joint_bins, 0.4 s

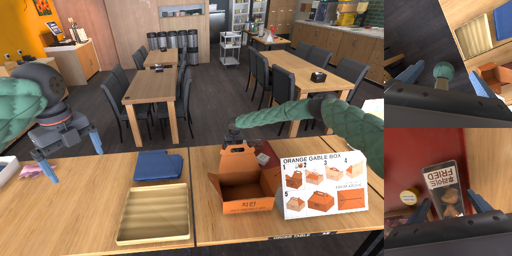R joints 73 65 -105 63 98 -59 48, 753 -788 46, 0 0 -100, 79 62 0, 90. L joints 107 33 -91 94 105 -97 62, 800 77 595, 0 0 -100, 0 -100 0, 110. Torso joints 830. Base. Camera 327 205 930, 51 -66 -55, -81 -58 -6

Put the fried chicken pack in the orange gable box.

127 126 126 126 130 130 127 209 128 128 128 128 128 128 128 255 128 128 128 128
